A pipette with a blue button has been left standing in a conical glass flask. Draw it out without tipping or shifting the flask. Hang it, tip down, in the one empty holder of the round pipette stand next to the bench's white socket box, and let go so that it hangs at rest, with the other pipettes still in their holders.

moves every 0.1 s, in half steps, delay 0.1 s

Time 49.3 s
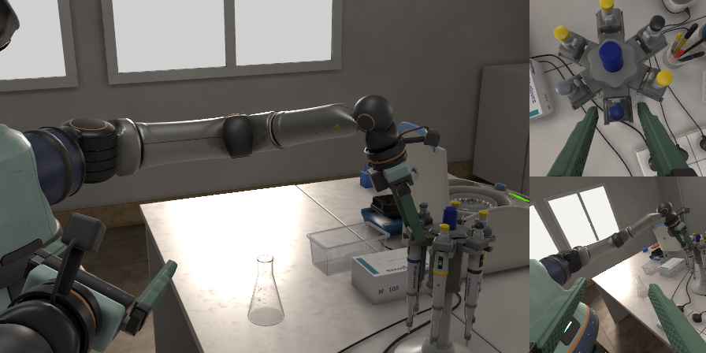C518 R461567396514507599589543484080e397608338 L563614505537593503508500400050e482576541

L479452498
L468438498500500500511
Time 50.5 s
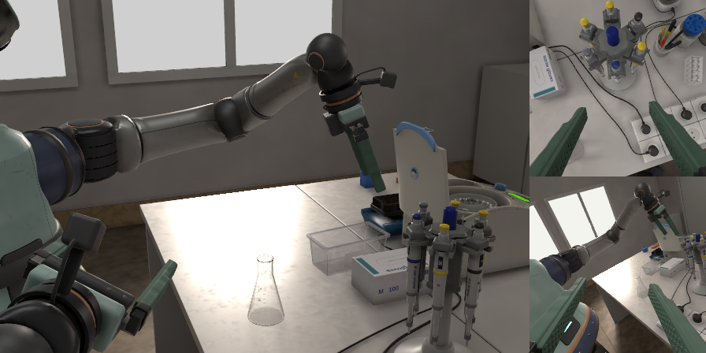C518 R461567396514507599589543484080e397608338 L543589503537593503508500400080e478569547

hold
hold
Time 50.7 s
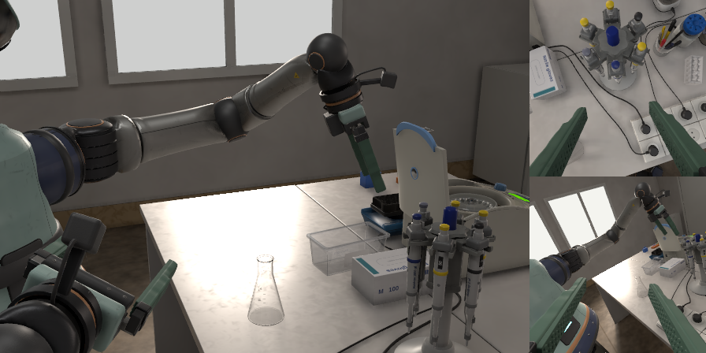C518 R461567396514507599589543484080e397608338 L543589503537593503508500400080e478569547

hold
hold
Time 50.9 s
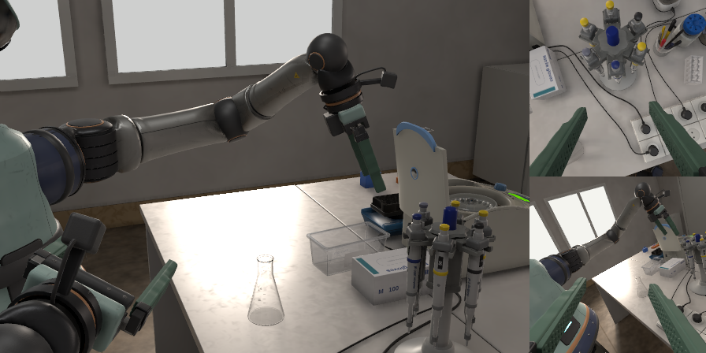C518 R461567396514507599589543484080e397608338 L544589503537593503508500400080e478569547

hold
hold
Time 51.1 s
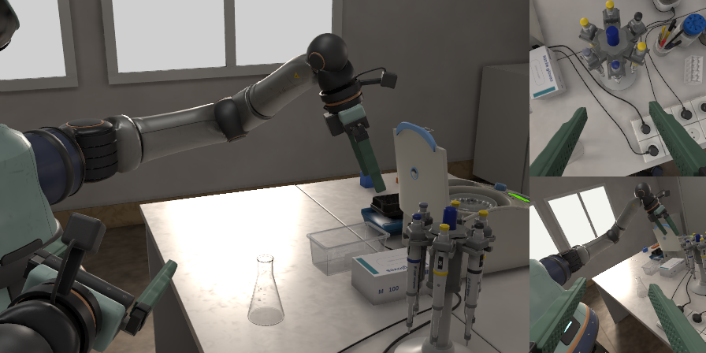C518 R461567396514507599589543484080e397608338 L544589503537593503508500400080e478569547

done
